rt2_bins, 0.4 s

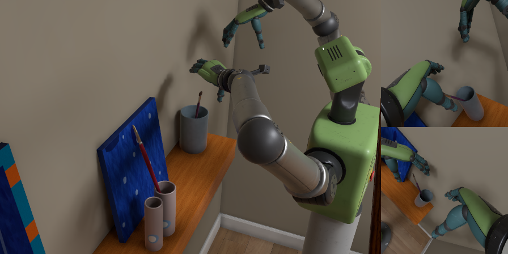R 421 -120 1432, 0 0 -100, 91 41 0, 96, tips 15 -12 123, 21 106 124, 4 106 125, -13 107 122, -28 104 102. L 452 52 1354, 42 -42 -81, -76 33 -56, 96, tips 15 12 123, 21 -106 124, 4 -106 125, -12 -107 121, -28 -103 103. Camera -114 1236 2007, 40 -75 -53, -87 -49 3

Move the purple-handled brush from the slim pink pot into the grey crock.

0 128 128 128 128 128 128 0 128 128 128 128 128 128 128 128 128 128 128 128 128 128 128 105 108 148 128 127 129 0 128 128 128 128 128 128 128 128 128 128 128 128 128 127 127
